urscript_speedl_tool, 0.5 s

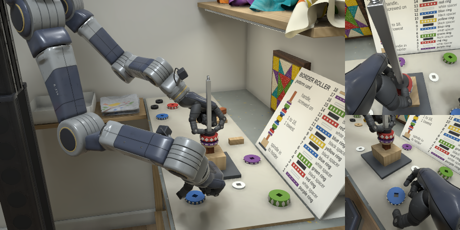R 30 494 763, -29 88 38, 80 0 60, 39, tips 15 10 115, 15 84 116, 6 44 74, -10 41 66, -21 39 59. L 89 420 938, 16 88 -45, -92 -4 -39, 19, tips 17 -23 107, 17 -69 108, 7 -45 63, -10 -43 56, -22 -42 51. Base. Camera 544, -2 35 94, 100 5 0

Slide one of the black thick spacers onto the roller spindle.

speedl(in_tool([0.000, 0.000, 0.000, 0.00, 0.00, 0.00]), a=5) # right
rq_move(150) # right
set_thumb([0.000, 0.000, 0.000]) # right
set_index([0.000, 0.000, 0.000]) # right
set_middle([0.000, 0.000, 0.000]) # right
set_ring([0.000, 0.000, 0.000]) # right
set_little([0.000, 0.000, 0.000]) # right
speedl(in_tool([0.000, -0.001, 0.000, 0.00, 0.00, 0.00]), a=5) # left
rq_move(185) # left
set_thumb([-0.003, 0.019, 0.004]) # left
set_index([-0.002, -0.023, 0.004]) # left
set_middle([0.000, 0.000, 0.000]) # left
set_ring([0.000, 0.000, 0.000]) # left
set_little([0.000, 0.000, 0.000]) # left
set_base([0.000, 0.000, 0.000])
